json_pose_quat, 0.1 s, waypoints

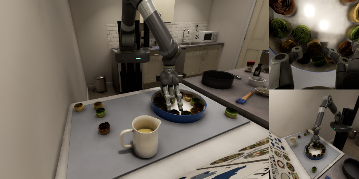R 533 273 57, 3 1 -100, 98 21 3, 46, tips 0 -36 175, 30 113 166, 0 33 178, -30 113 166. Base. Camera 1183 153 435, -90 -9 -43, -8 100 -4
{"arm": {"position": [0.533, 0.273, 0.057], "rotation": [0.009, 0.627, 0.779, 0.014], "gripper": 0.046, "thumb": [0.000, -0.036, 0.175], "index": [0.030, 0.113, 0.166], "middle": [0.000, 0.033, 0.178], "ring": [-0.030, 0.113, 0.166]}, "base": [0.000, 0.000, 0.000]}

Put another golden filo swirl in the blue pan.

{"arm": {"position": [0.533, 0.274, 0.058], "rotation": [0.008, 0.626, 0.780, 0.016], "gripper": 0.042, "thumb": [0.000, -0.035, 0.175], "middle": [0.000, 0.030, 0.177]}, "base": [0.000, 0.000, 0.001]}
